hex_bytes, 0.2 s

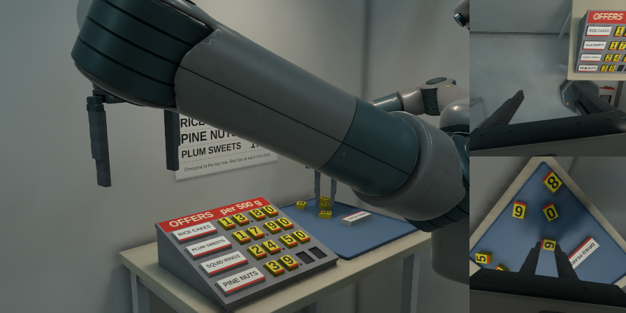R 291 456 1429, -1 100 0, 96 1 -28, 36. L -162 174 740, 0 100 0, 68 0 73, 128. Base. Camera 510, 0 20 98, 100 2 0

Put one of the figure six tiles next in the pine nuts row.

8007FD80E7EF80380BB81800800800800800800000800800800
